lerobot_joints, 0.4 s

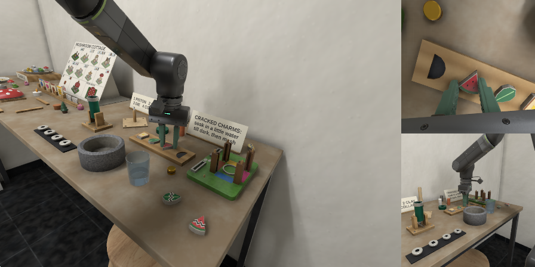R joints -10 40 84 0 57 -18, 575 23 828, 0 0 -100, -46 89 0, 29. Torso joints 350. Base. Camera 192 -328 1114, 77 48 -43, 56 -82 9
{"j1.pos": -9.7, "j2.pos": 39.8, "j3.pos": 83.6, "j4.pos": 0.3, "j5.pos": 56.5, "j6.pos": -18.0, "grip.pos": 26, "t1.pos": 350.3, "forward.pos": 0.0, "left.pos": 0.0, "turn_left.pos": 0.0}

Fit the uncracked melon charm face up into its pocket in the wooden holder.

{"j1.pos": -9.7, "j2.pos": 40.2, "j3.pos": 83.6, "j4.pos": 0.3, "j5.pos": 56.2, "j6.pos": -18.1, "grip.pos": 40, "t1.pos": 350.2, "forward.pos": -0.2, "left.pos": 0.2, "turn_left.pos": 0.0}
